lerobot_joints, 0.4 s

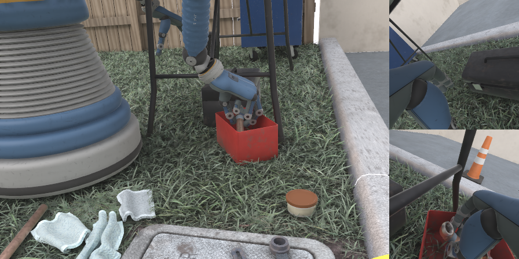R joints 55 27 47 70 2 45 -18, 603 -306 113, 13 22 -97, 82 -57 -2, 22, tips 27 52 197, 41 100 199, 11 99 200, -19 69 90. L joints 95 4 0 94 -3 37 -1, 654 289 312, 0 0 -100, -100 0 0, 154, tips 26 17 196, 37 -167 198, 7 -168 200, -22 -169 194. Torso joints 10. Camera -120 -1336 561, 43 83 -35, 87 -48 -8
{"right_j1.pos": 55.5, "right_j2.pos": 27.3, "right_j3.pos": 47.3, "right_j4.pos": 69.6, "right_j5.pos": 2.1, "right_j6.pos": 45.3, "right_j7.pos": -17.7, "right_grip.pos": 14, "right_thumb_x.pos": 26.6, "right_thumb_y.pos": 51.7, "right_thumb_z.pos": 197.2, "right_index_x.pos": 40.5, "right_index_y.pos": 99.8, "right_index_z.pos": 198.7, "right_middle_x.pos": 10.8, "right_middle_y.pos": 99.0, "right_middle_z.pos": 200.2, "right_ring_x.pos": -19.3, "right_ring_y.pos": 69.2, "right_ring_z.pos": 90.3, "left_j1.pos": 94.8, "left_j2.pos": 3.8, "left_j3.pos": 0.4, "left_j4.pos": 94.2, "left_j5.pos": -2.7, "left_j6.pos": 36.7, "left_j7.pos": -1.2, "left_grip.pos": 100, "left_thumb_x.pos": 26.4, "left_thumb_y.pos": 17.3, "left_thumb_z.pos": 196.4, "left_index_x.pos": 37.1, "left_index_y.pos": -167.1, "left_index_z.pos": 198.5, "left_middle_x.pos": 7.1, "left_middle_y.pos": -167.7, "left_middle_z.pos": 199.6, "left_ring_x.pos": -22.1, "left_ring_y.pos": -168.5, "left_ring_z.pos": 193.7, "t1.pos": 9.9}

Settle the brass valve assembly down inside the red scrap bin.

{"right_j1.pos": 55.6, "right_j2.pos": 27.2, "right_j3.pos": 47.2, "right_j4.pos": 69.6, "right_j5.pos": 2.5, "right_j6.pos": 45.3, "right_j7.pos": -18.0, "right_grip.pos": 20, "right_thumb_x.pos": 26.6, "right_thumb_y.pos": 46.9, "right_thumb_z.pos": 197.5, "right_index_x.pos": 40.7, "right_index_y.pos": 105.7, "right_index_z.pos": 199.0, "right_middle_x.pos": 10.9, "right_middle_y.pos": 104.3, "right_middle_z.pos": 200.4, "right_ring_x.pos": -19.3, "right_ring_y.pos": 69.3, "right_ring_z.pos": 90.4, "left_j1.pos": 94.8, "left_j2.pos": 3.8, "left_j3.pos": 0.5, "left_j4.pos": 94.1, "left_j5.pos": -2.7, "left_j6.pos": 36.7, "left_j7.pos": -1.2, "left_grip.pos": 100, "left_thumb_x.pos": 26.4, "left_thumb_y.pos": 17.3, "left_thumb_z.pos": 196.4, "left_index_x.pos": 37.1, "left_index_y.pos": -167.0, "left_index_z.pos": 198.5, "left_middle_x.pos": 7.1, "left_middle_y.pos": -167.7, "left_middle_z.pos": 199.6, "left_ring_x.pos": -22.1, "left_ring_y.pos": -168.5, "left_ring_z.pos": 193.7, "t1.pos": 10.0}
